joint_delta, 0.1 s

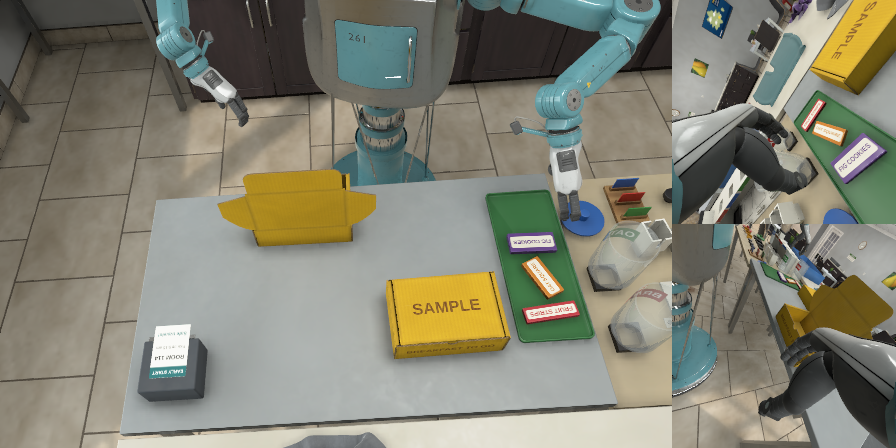R joints 110 108 -119 128 107 -55 -48, 289 -348 924, -8 5 -100, 50 87 0, 69, tips 15 5 125, 21 89 125, 4 89 125. L joints 65 84 -63 119 46 -73 51, 461 465 974, -5 26 -96, -97 -24 -2, 61, tips 15 -9 124, 21 -85 125, 4 -85 125. Torso joints 305. Base. Camera 1199 184 1950, -51 -16 -84, -22 98 -5

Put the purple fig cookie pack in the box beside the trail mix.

R500499500500500500501501t500500500i500500500m500500500 L471495483492466530525505t500503500i500497500m500497500 B500500500
